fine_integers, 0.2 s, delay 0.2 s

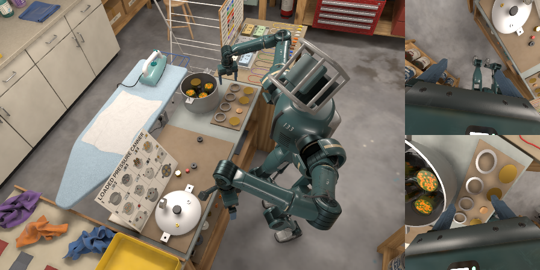R 201 -573 171, 0 -1 -100, -100 -2 0, 82. L 440 288 422, -1 0 -100, 0 -100 0, 110. Base. Camera 527 724 1409, -5 -61 -79, -97 23 -11
20056,-57332,17084,22420,-21968,78,8208,44011,28840,42238,31380,13,-92,11000,0,0,0

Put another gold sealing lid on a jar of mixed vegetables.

13014,-52874,14219,22944,-21505,-63,8208,44017,28828,42235,31380,12,-82,11000,3,-1,4
